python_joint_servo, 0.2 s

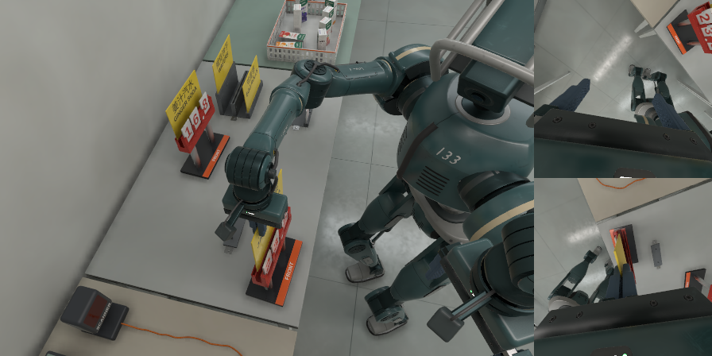R joints 110 -8 -89 46 -74 102 0, 517 64 1169, 1 1 -100, 82 -57 0, 2. L joints 9 133 22 102 -39 105 -155, 297 339 1308, 0 0 -100, 0 -100 0, 110. Torso joints 428. Base. Camera 546 397 1822, -10 -57 -82, -96 26 -7
right.servo_j([1.923, -0.133, -1.558, 0.810, -1.292, 1.774, 0.005])
right.gripper.move(0.002)
left.servo_j([0.159, 2.325, 0.392, 1.787, -0.679, 1.840, -2.700])
left.gripper.move(0.110)
torso.move(0.428)
base.move(0.000, 0.000, 0.000)

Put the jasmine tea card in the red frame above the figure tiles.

right.servo_j([1.919, -0.137, -1.560, 0.797, -1.293, 1.778, -0.004])
right.gripper.move(0.000)
